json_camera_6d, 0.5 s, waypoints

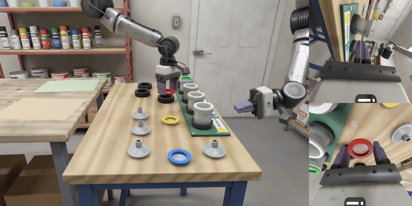R 55 -57 844, 0 93 37, -70 27 -66, 63. L 290 17 697, -97 25 7, -26 -89 -37, 0. Base. Camera 1210, 0 -93 -37
{"right": {"position": [0.055, -0.057, 0.844], "rotation": [0.710, 0.262, -0.653, -0.704, 0.266, -0.659], "gripper": 0.063}, "left": {"position": [0.290, 0.017, 0.697], "rotation": [0.028, 0.377, -0.926, -0.256, -0.893, -0.371], "gripper": 0.000}, "base": [0.000, 0.000, 0.000]}

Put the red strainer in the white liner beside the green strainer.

{"right": {"position": [0.135, -0.113, 0.870], "rotation": [0.710, 0.263, -0.653, -0.704, 0.265, -0.659], "gripper": 0.059}, "left": {"position": [0.291, 0.017, 0.697], "rotation": [0.028, 0.377, -0.926, -0.257, -0.892, -0.371], "gripper": 0.000}, "base": [0.000, 0.000, 0.000]}
